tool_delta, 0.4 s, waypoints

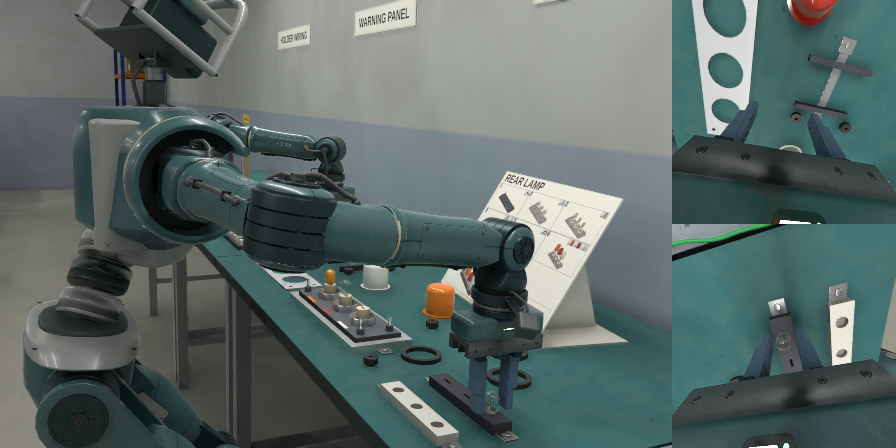R 212 386 811, 0 100 0, -93 0 -37, 33. L -8 333 1566, 1 100 0, 93 -1 38, 70. Base. Camera 419, 0 19 98, 100 -2 0

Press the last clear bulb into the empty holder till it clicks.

R500500500500500500480 L500500500 B500500500
